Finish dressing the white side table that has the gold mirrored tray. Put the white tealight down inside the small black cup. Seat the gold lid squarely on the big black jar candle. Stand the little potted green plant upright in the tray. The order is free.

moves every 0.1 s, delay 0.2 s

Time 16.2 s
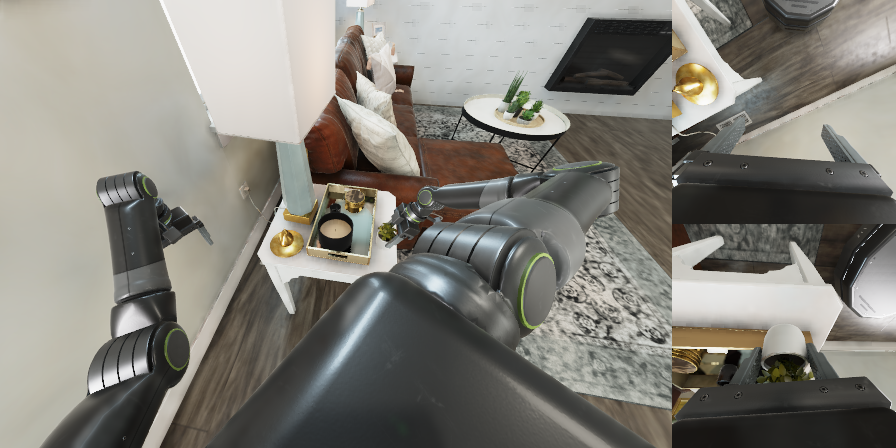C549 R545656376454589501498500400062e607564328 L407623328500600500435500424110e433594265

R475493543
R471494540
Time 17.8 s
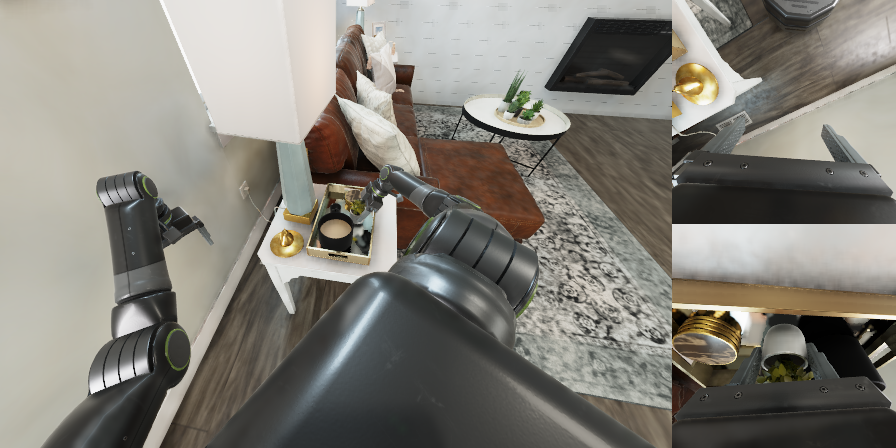C549 R524667408454589500499500400062e575599341 L407623328500600500435500424110e433594264

R500508499501500500517
R500505499
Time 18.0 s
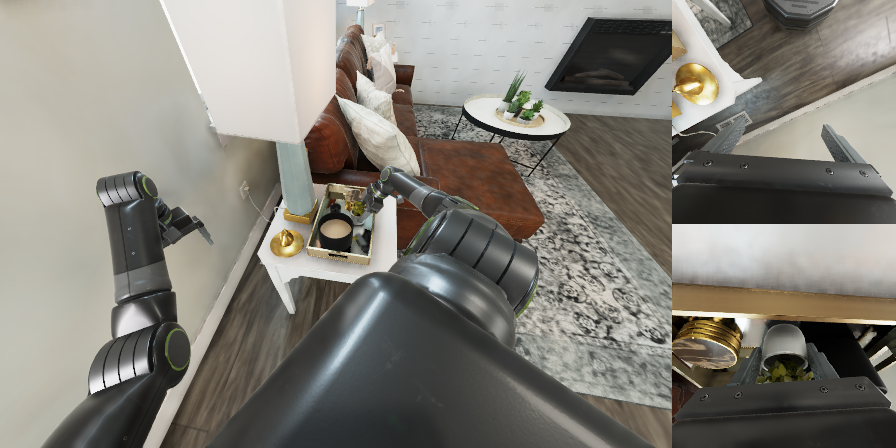C549 R525669408453588500499500400062e574600341 L407623328500600500435500424110e433594264

hold
hold
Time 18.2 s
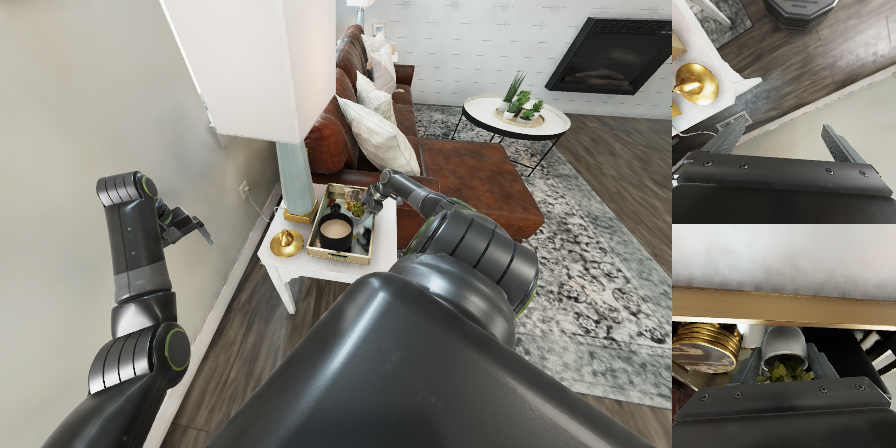C549 R524671408453588501499500400063e573601341 L407623328500600500435500424110e433594264

hold
hold
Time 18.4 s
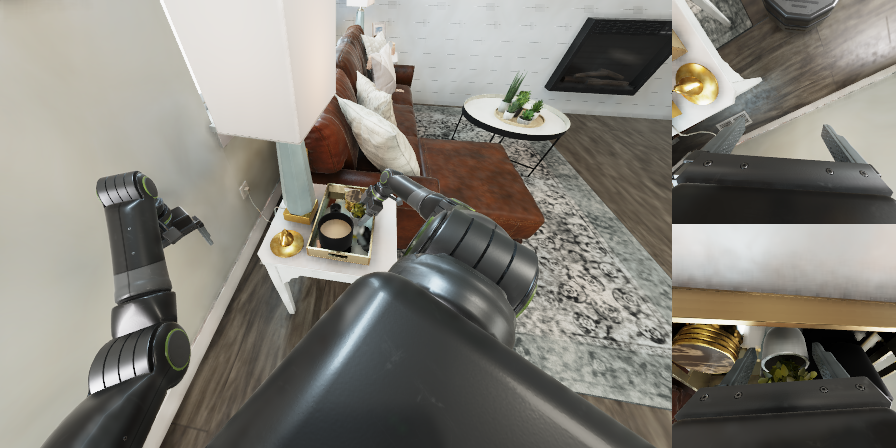C549 R525671408453588501499500400079e573601341 L407623328500600500435500424110e433594265

hold
hold
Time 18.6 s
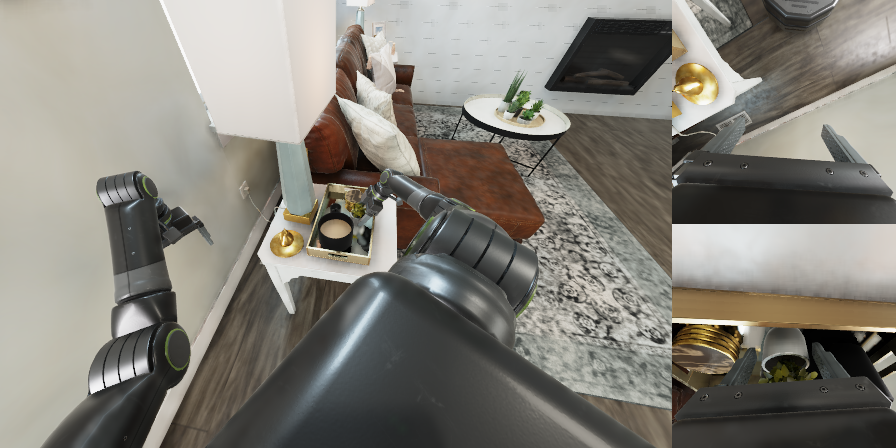C549 R525671408453588501499500400079e573601341 L407623328500600500435500424110e433594264

R504489498
R507478498
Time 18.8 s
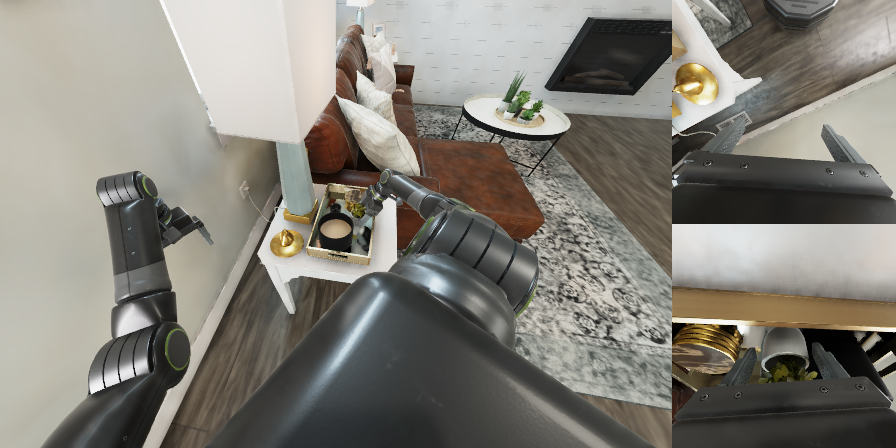C549 R525671408453588501499500400079e573601341 L407623328500600500435500424110e433594265

R510466498
R510458495
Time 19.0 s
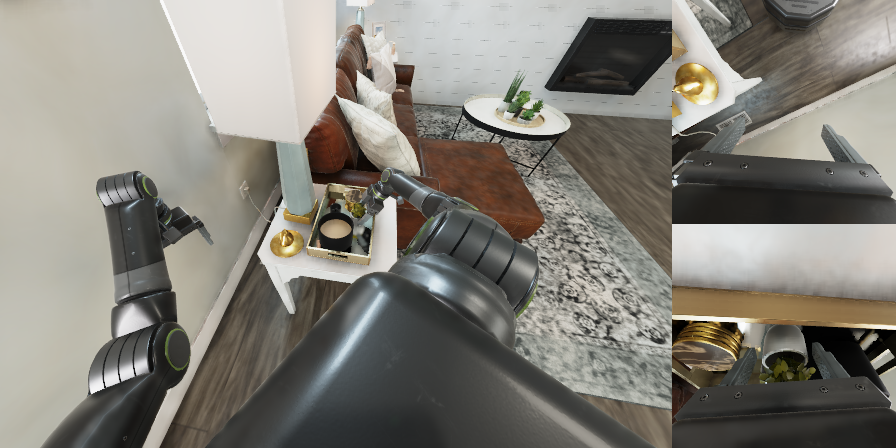C549 R526668408453588501499500400079e574600341 L407623328500600500435500424110e433594264

R505455486500500499500
R497458476500500498500
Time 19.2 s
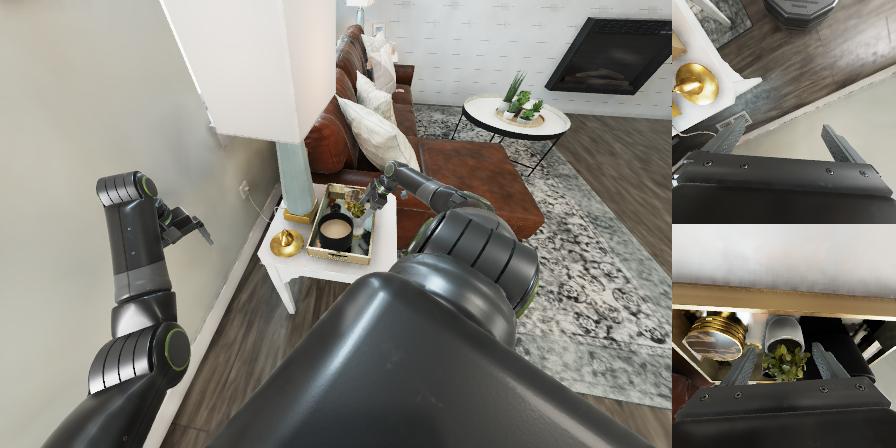C549 R528660408453588501499501400079e579596341 L407623328500600500435500424110e433594264

R485472465499500498500
R474487459499500498500
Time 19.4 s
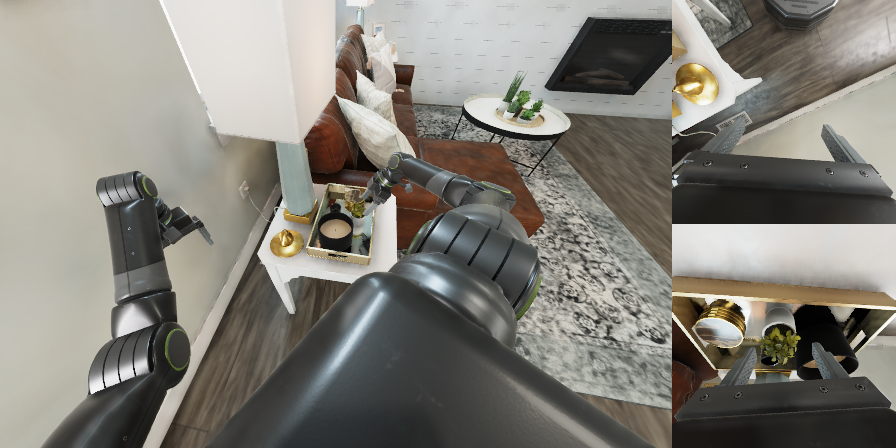C549 R528651404454589501498501400079e586588340 L407623328500600500435500424110e433594264

R467496460500500498500
R462499464500500498500
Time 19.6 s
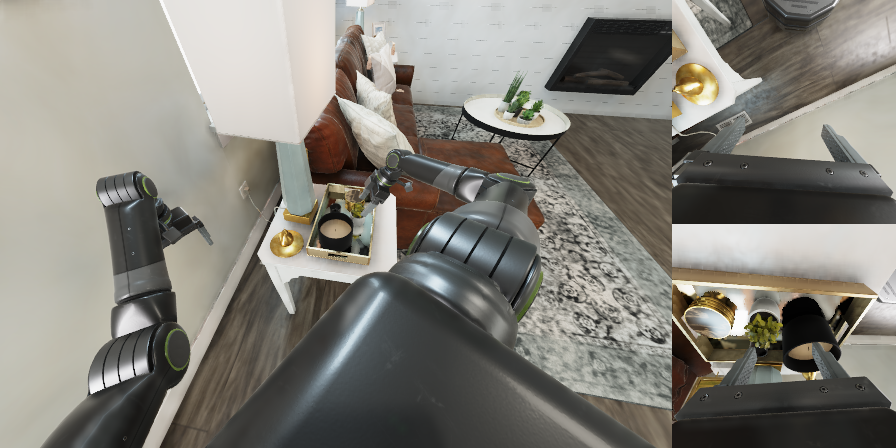C549 R524646396456590501498500400079e592581339 L407623328500600500435500424110e433594265

R458500470500500498500
R454500478500500498500
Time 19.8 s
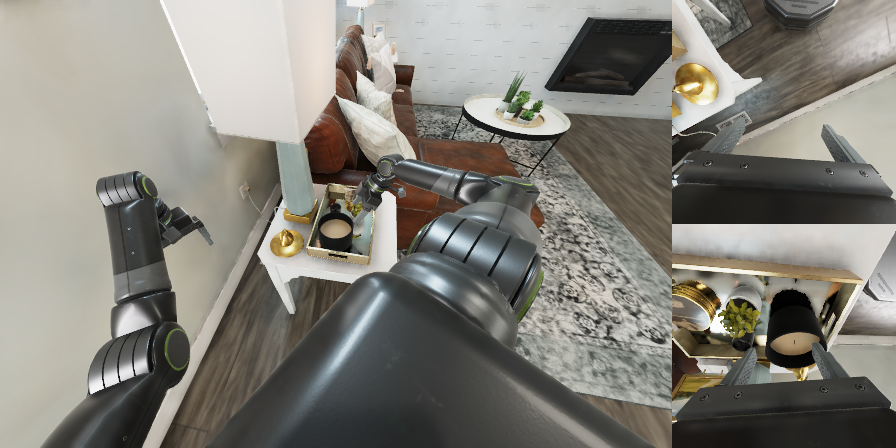C549 R517646388458591501498500400079e593582338 L407623328500600500435500424110e433594265

R450501486500500498500
R448501493500500498500
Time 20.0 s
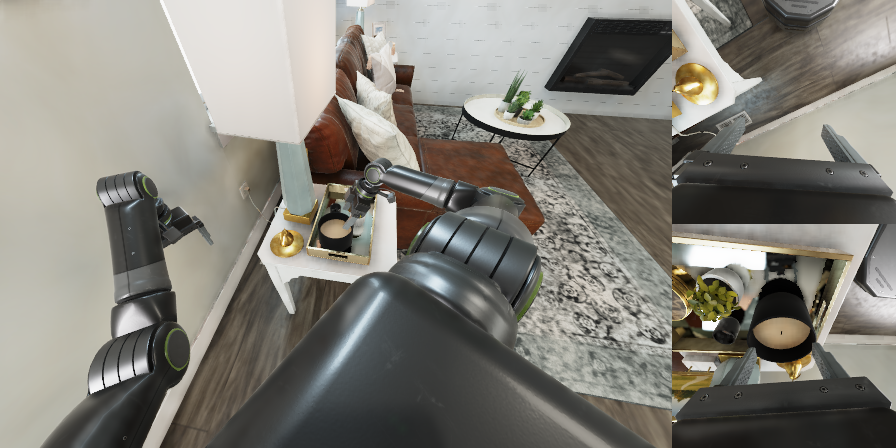C549 R504646381460591501498501400079e586594337 L407623328500600500435500424110e433594265

R448500496500500498500
R448500497500500498500
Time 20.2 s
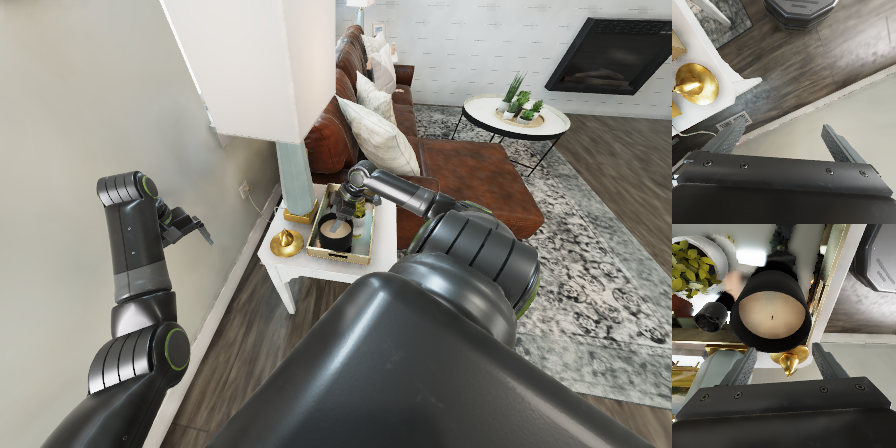C549 R496646380461592501498501400079e580599337 L407623328500600500435500424110e433594265

R449501498500500498500
R450503498500500498500
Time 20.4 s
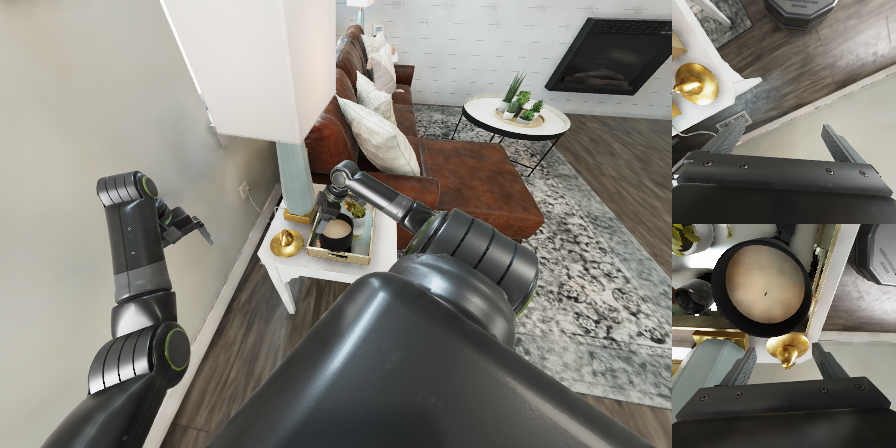C549 R484647379462593501498500400079e567608337 L407623328500600500435500424110e433594265

R458511498500500498500
R467519498
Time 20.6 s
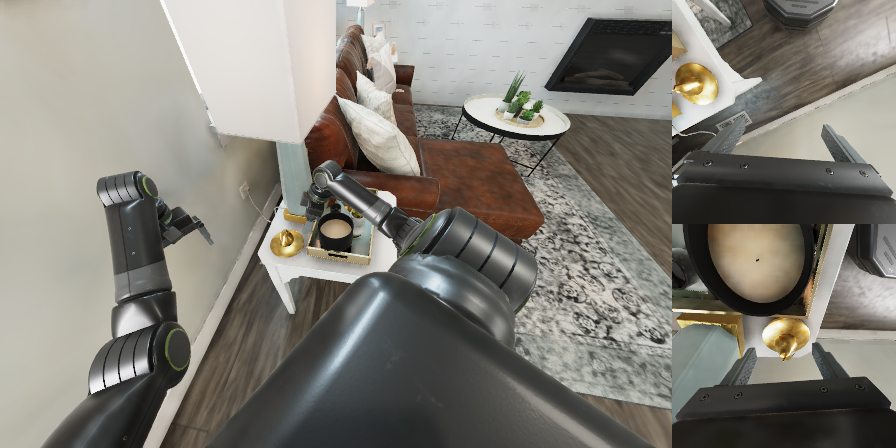C549 R473647379464593501498500400079e554615337 L407623328500600500435500424110e433594265

R480520499500500499500
R491515499
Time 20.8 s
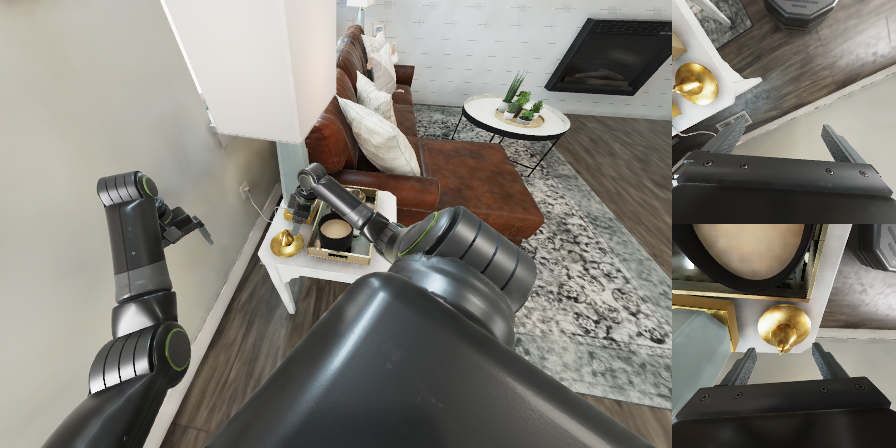C549 R464651379465594500498500400079e542618336 L408623328500600500435500424110e434594265

R497507499
hold
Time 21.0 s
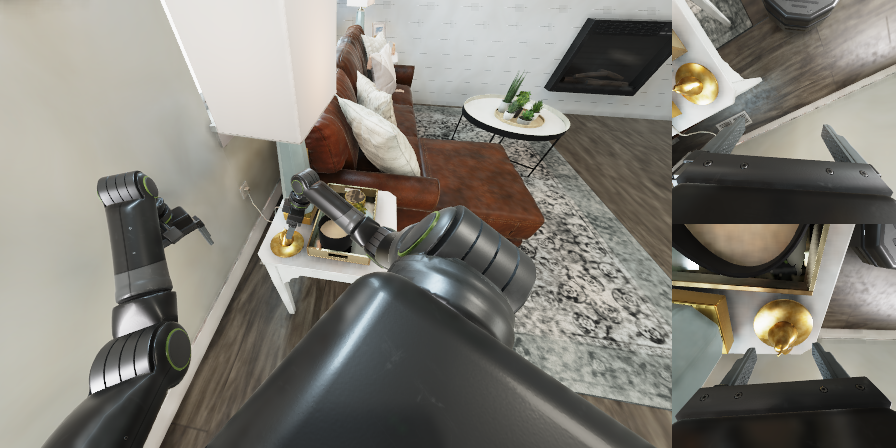C549 R460655379466594500498499400079e535620334 L408623328500600500435500424110e434594265

hold
hold
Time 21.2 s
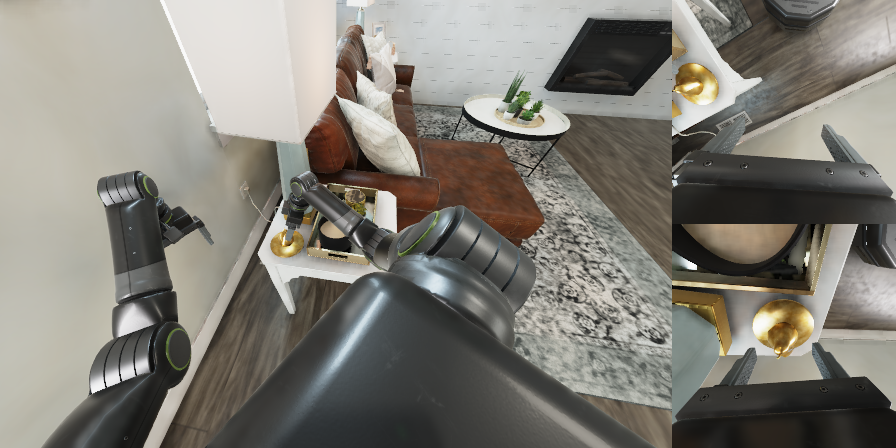C549 R460656379466594500498500400079e534621333 L408623328500600500435500424110e434594265

R501499499
hold
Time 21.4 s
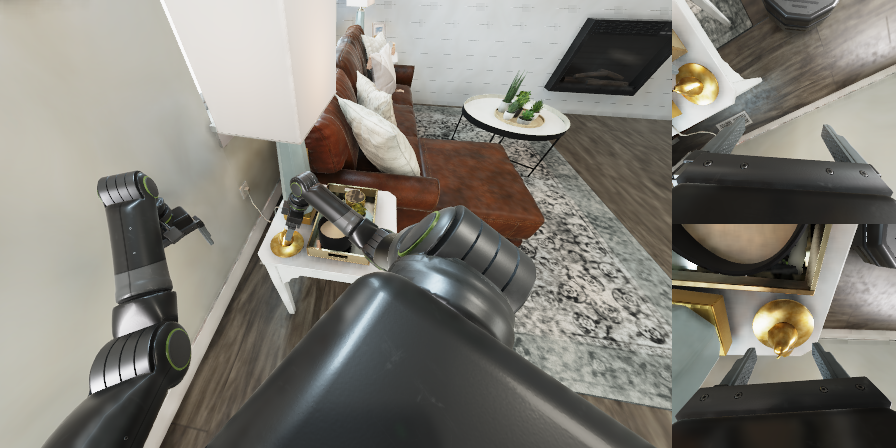C549 R460656379466594500498500400079e534621333 L408623328500600500435500424110e434594265

hold
R500499499
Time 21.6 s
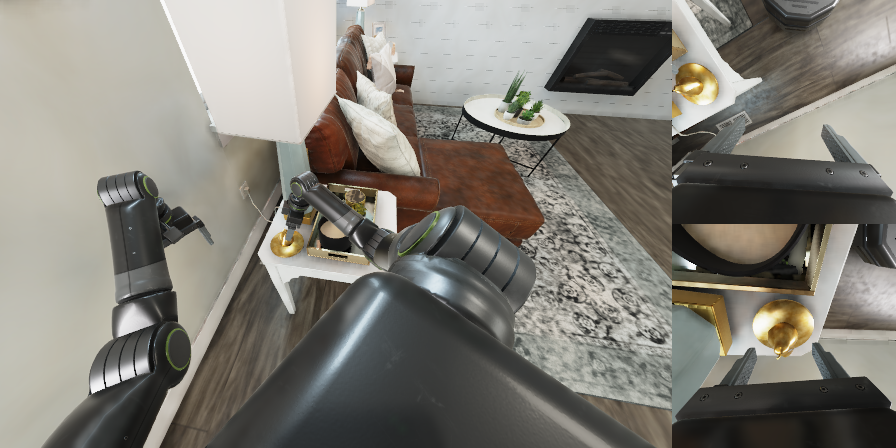C549 R460656379466594500498500400079e534621333 L408623328500600500435500424110e434594265

hold
hold
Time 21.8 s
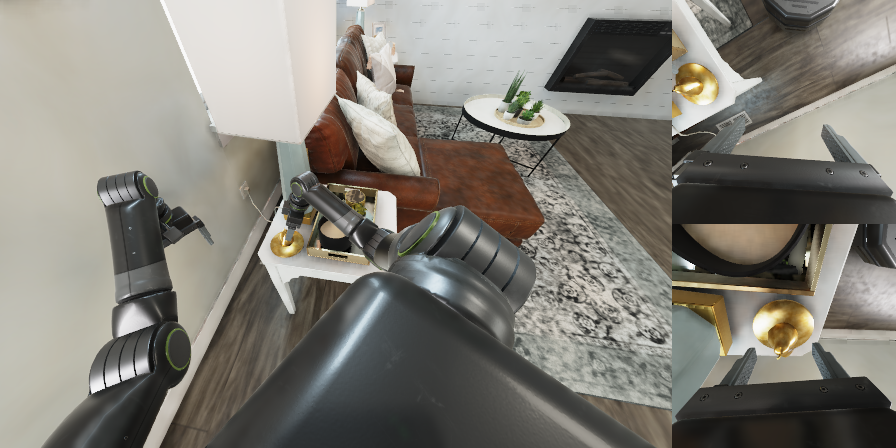C549 R460656379466594500498500400079e534621333 L408623328500600500435500424110e434594265

hold
R500499499
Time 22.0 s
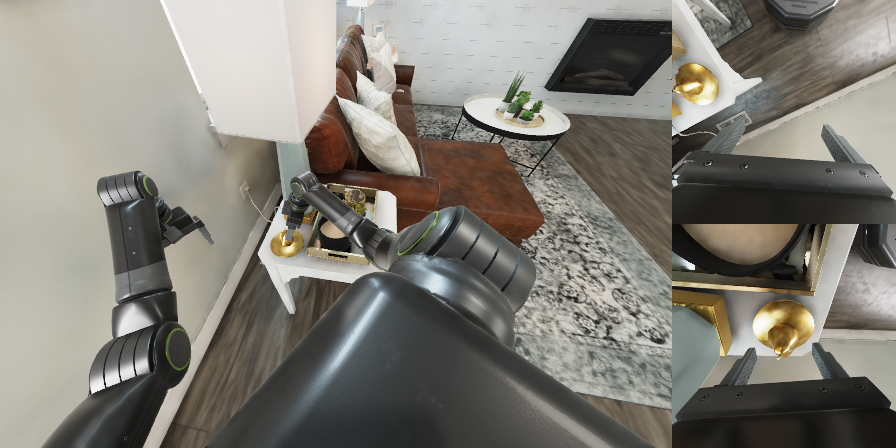C549 R460656379466594500498500400079e534621333 L408623328500600500435500424110e434594265

hold
hold
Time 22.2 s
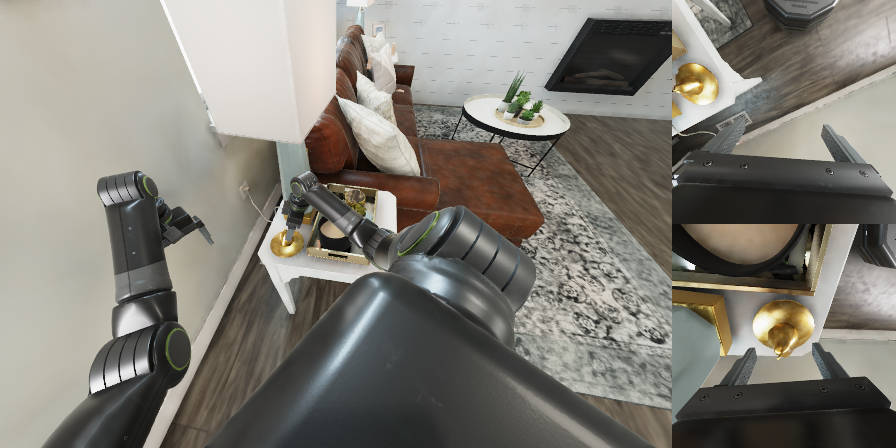C549 R460656379466594500498500400079e534621333 L408623328500600500435500424110e434594265

R497507499
R493515499501500500496
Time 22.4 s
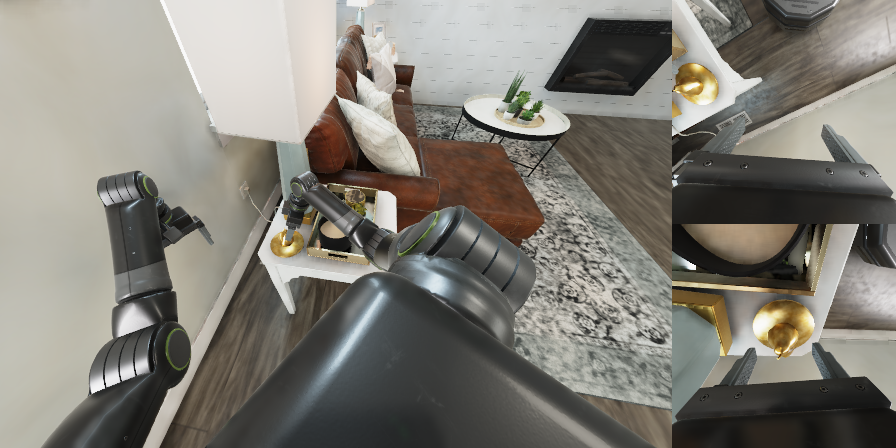C549 R460656379466594500498500400079e534621333 L408623328500600500435500424110e434594265

R491521499
R490523499
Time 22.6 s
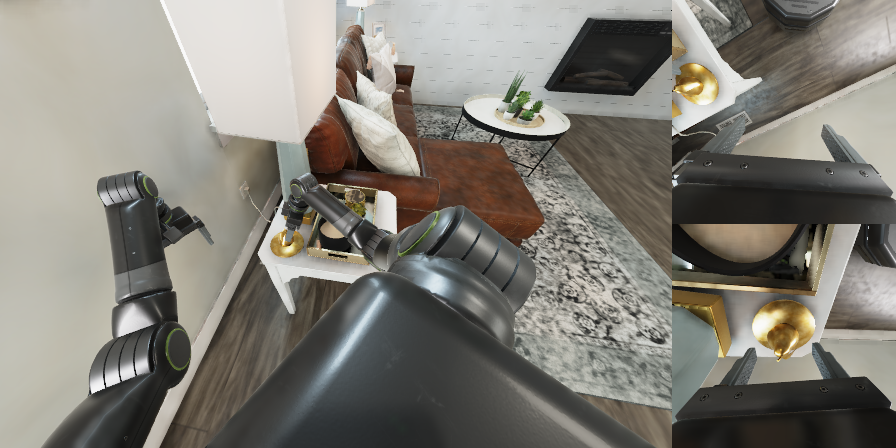C549 R459659379466594500498500400079e533621332 L408623328500600500435500424110e434594265

R491523499500500500496
R493521499
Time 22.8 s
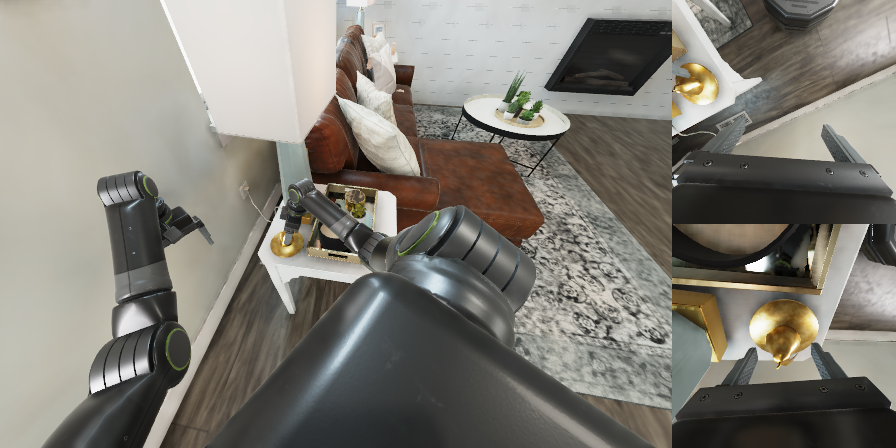C549 R457664379466594501498500400075e531622331 L408623328500600500435500424110e434594265

R494516499500500500496
R495512499
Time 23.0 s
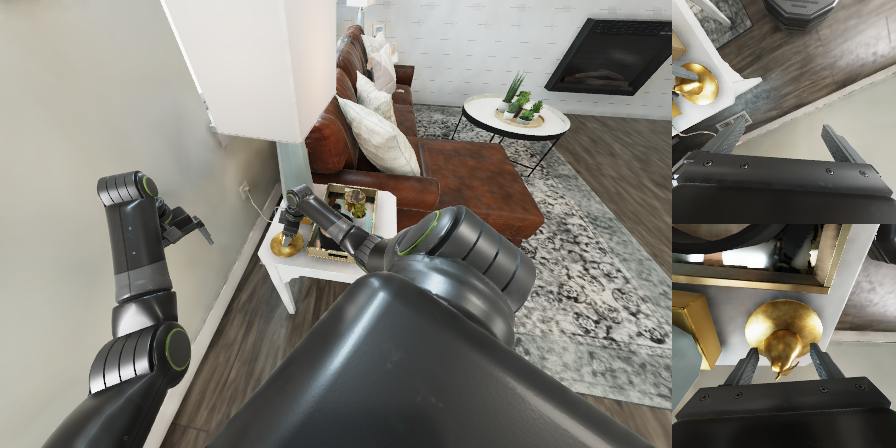C549 R455669379466594501498500400073e528623329 L408623328500600500435500424110e434594265

R498506499501500500496
hold
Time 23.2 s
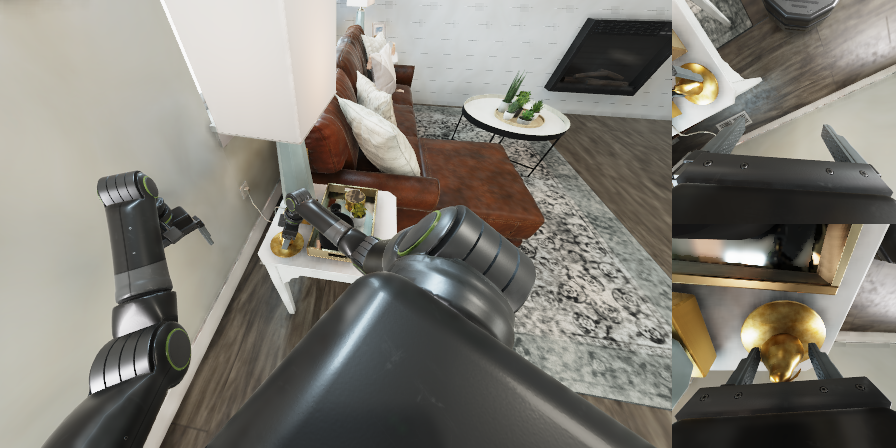C549 R453673379466594500498500400069e527623328 L408623328500600500435500424110e434594265

R500498499500500500496
hold
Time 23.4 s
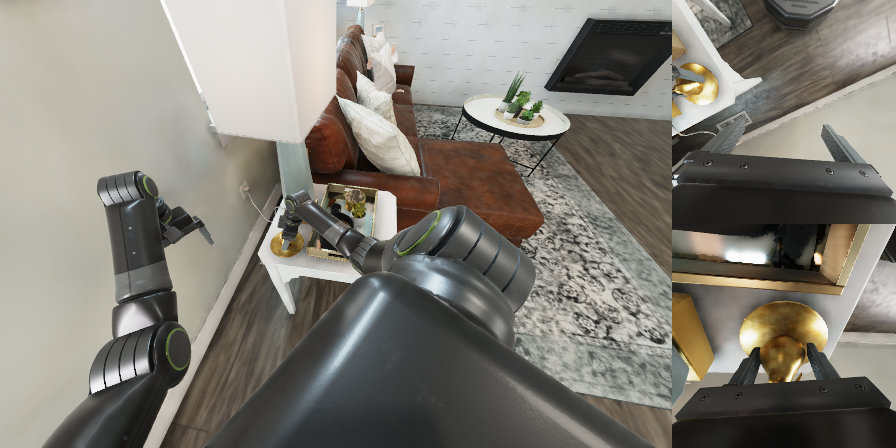C549 R453674379466594501499500400065e526624328 L408623328500600500435500424110e434594265

R500498499500500500496
hold
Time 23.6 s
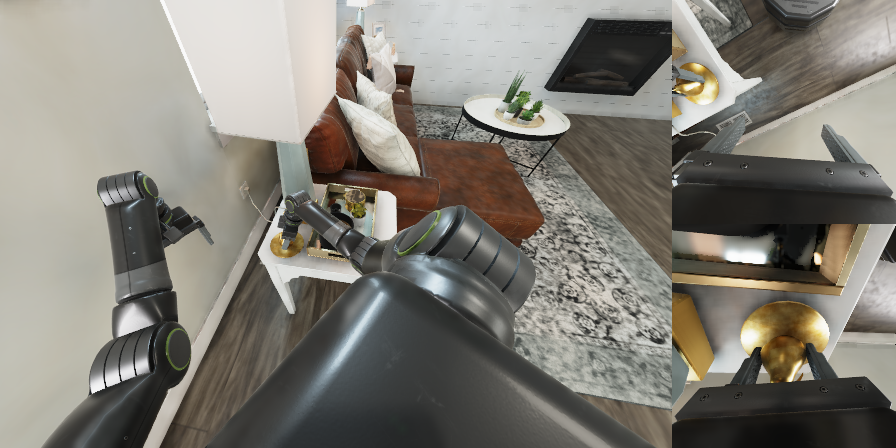C549 R453674379466594501499500400061e526624328 L408623328500600500435500424110e434594265

R500499499500500500496
hold
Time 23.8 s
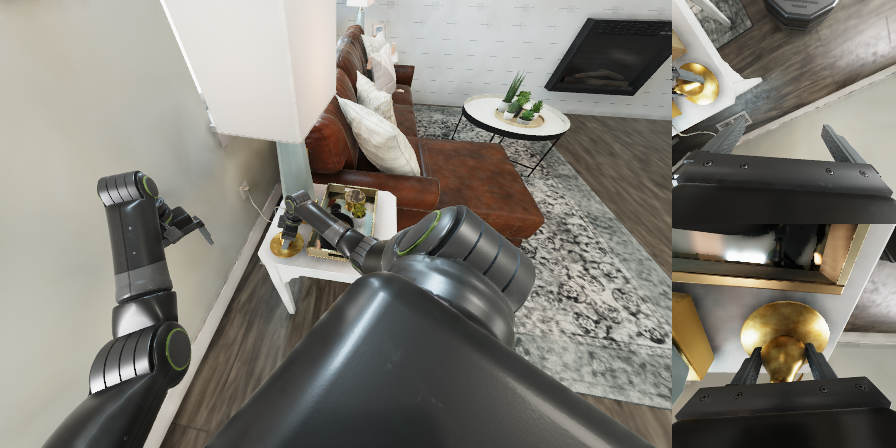C549 R453674379466594501499500400060e526624328 L408623328500600500435500424110e434594265

hold
hold
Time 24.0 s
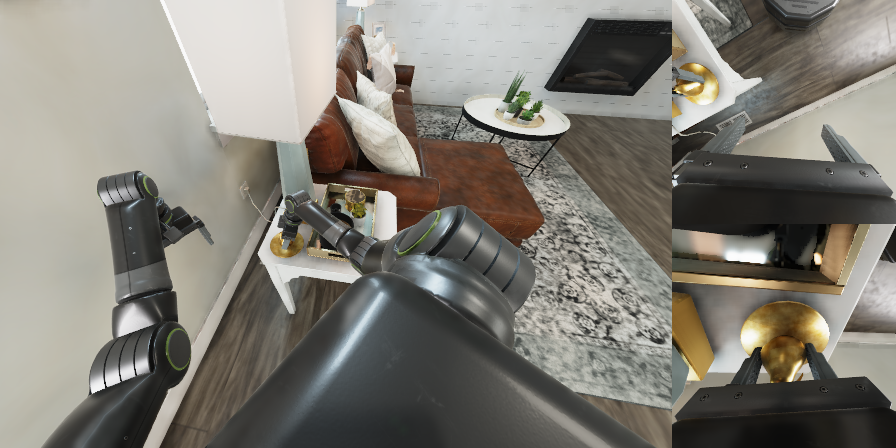C549 R453674379466594501499500400060e525624328 L408623328500600500435500424110e434594265

hold
hold
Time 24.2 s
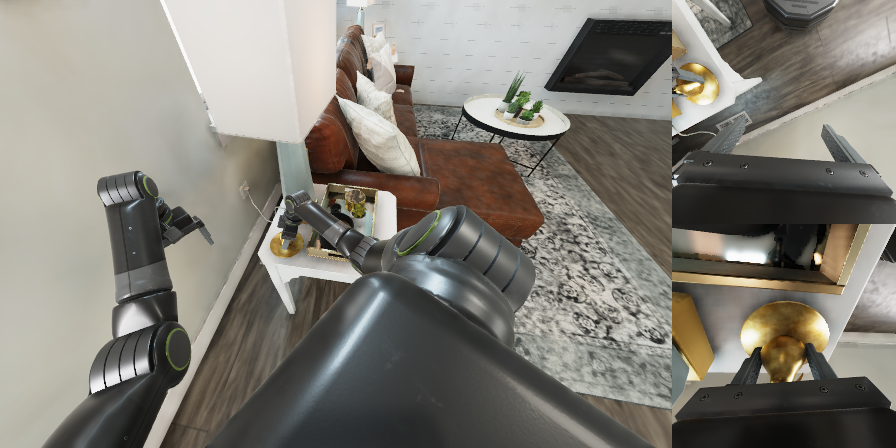C549 R453674379466594501499500400060e525623328 L408623328500600500435500424110e434594265

R500488498
R500476499
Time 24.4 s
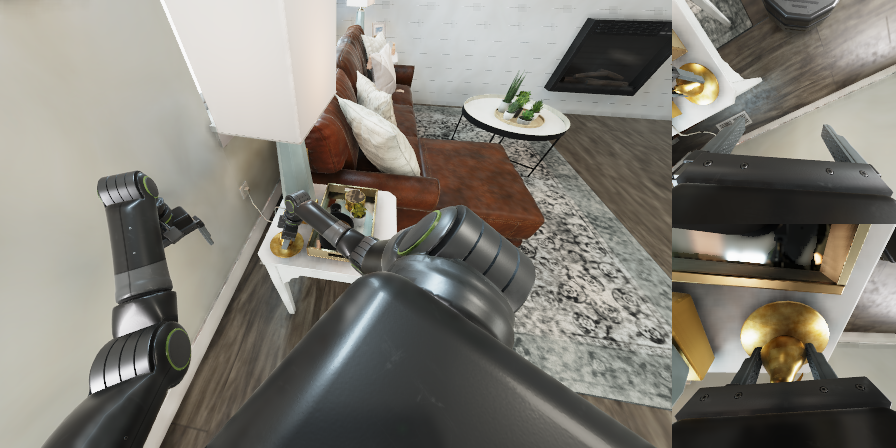C549 R453674379466594501499500400060e525623328 L408623328500600500435500424110e434594265

R501463499
R503455498
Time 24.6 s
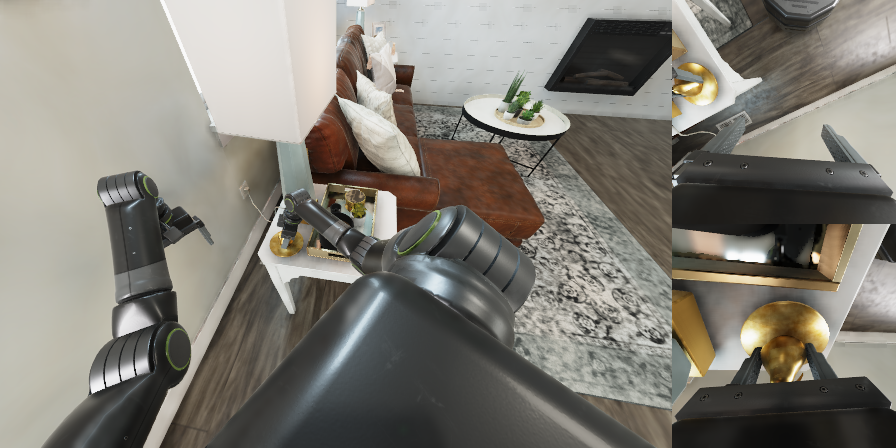C549 R453669379466594501499500400060e526623329 L408623328500600500435500424110e434594265

R511452497
R522455494
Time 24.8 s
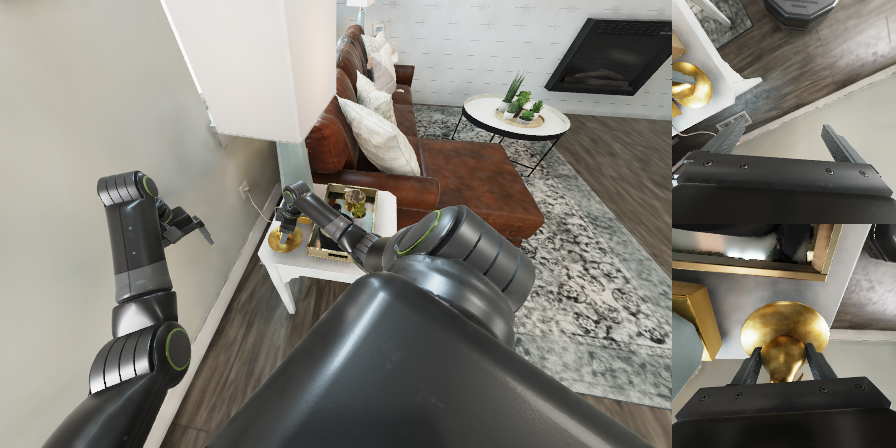C549 R453662379466594501498500400060e527622330 L408623328500600500435500424110e434594265

R536467490
R546480489
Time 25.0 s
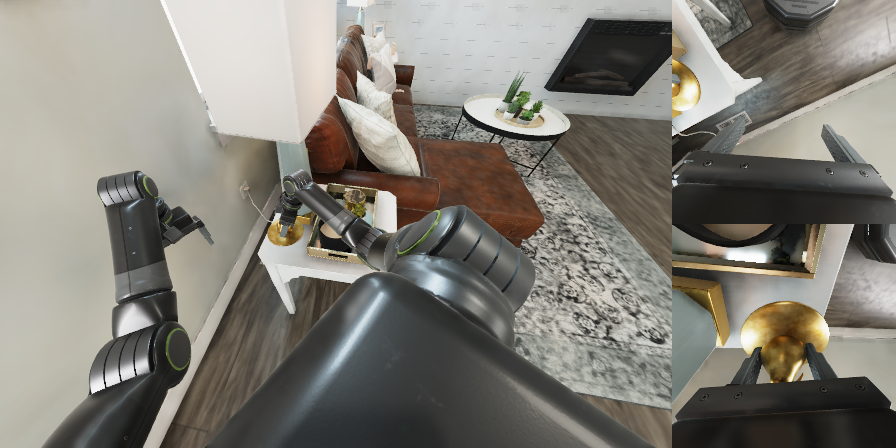C549 R456652378466594501498500400060e530620333 L408623328500600500435500424110e434594265

R552490492
R553494497
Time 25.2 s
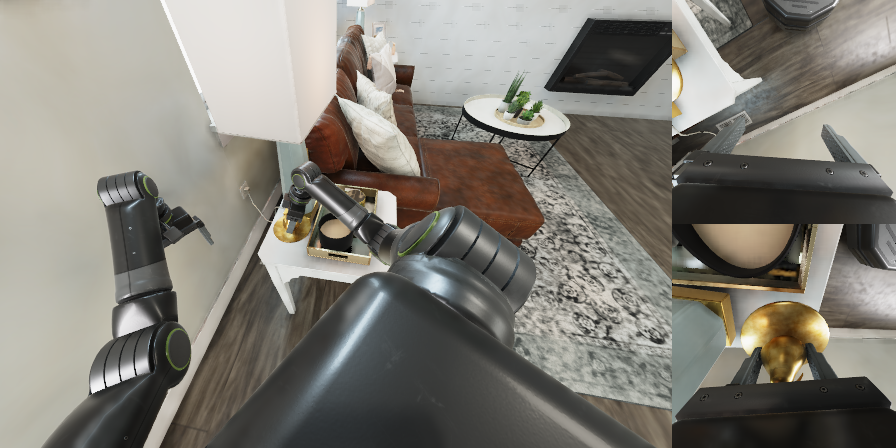C549 R465646376466594501498500400060e538619335 L408623328500600500435500424110e434594265

R552494507
R549494516
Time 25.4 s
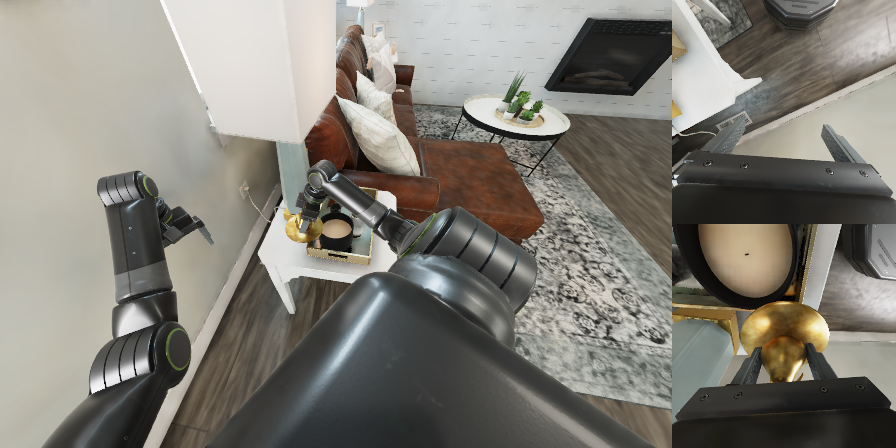C549 R476644375466594501498500400060e551616336 L408623328500600500435500424110e434594265

R543497519
R536501518
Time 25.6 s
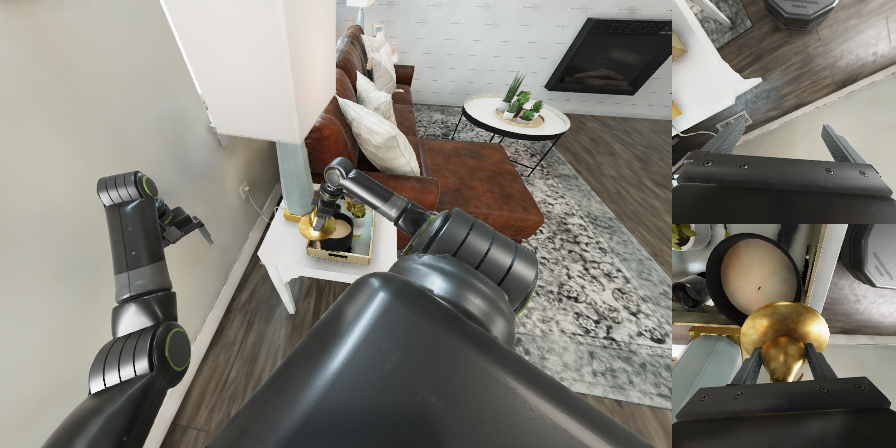C549 R488643378466594501499500400060e564610338 L407623328500600500435500424110e433594265

R523507512
R510511505
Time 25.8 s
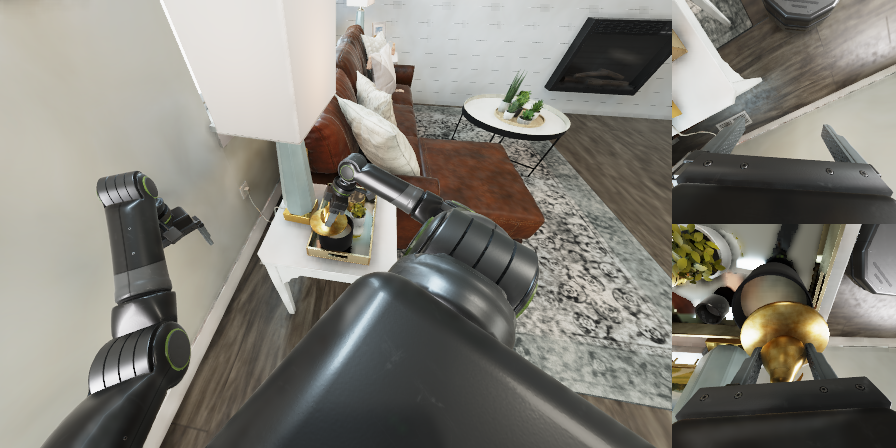C549 R498644383466594500499500400060e576599340 L407623328500600500435500424110e433594265

R502508500
hold
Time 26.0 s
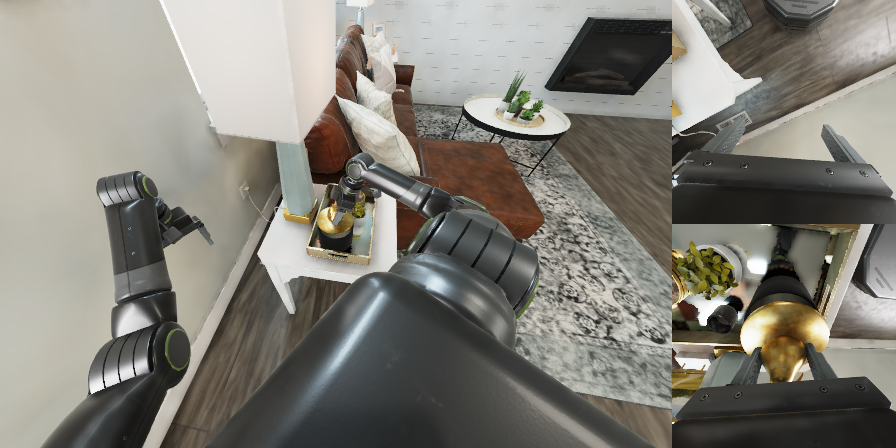C549 R500646385466594500498500400060e577598340 L407623328500600500435500424110e433594265

hold
hold
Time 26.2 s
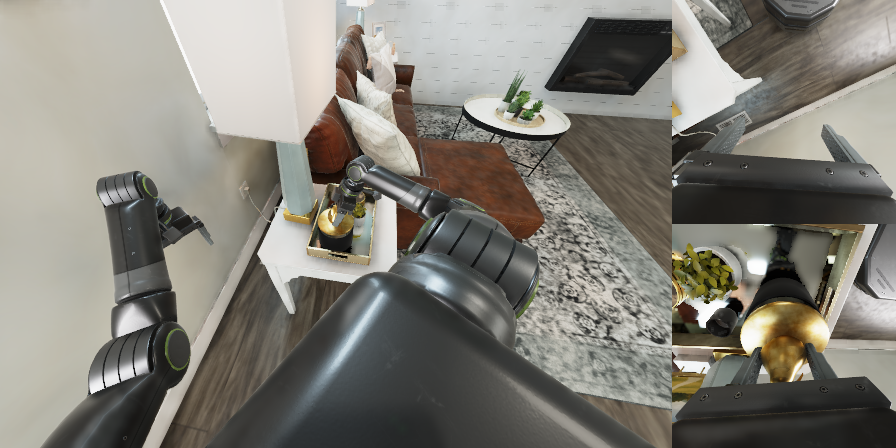C549 R501647385466594500498500400060e577600339 L407623328500600500435500424110e433594264

hold
hold
